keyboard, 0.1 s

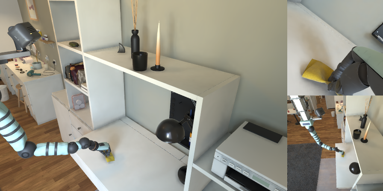R -280 1029 1082, 14 98 11, 78 -18 60, 0, tips 14 36 126, 21 49 125, 5 48 125, -11 47 122, -28 48 110. Base. Camera 1056, 0 45 89, 100 0 0

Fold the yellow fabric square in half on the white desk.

> a10 f2 s8
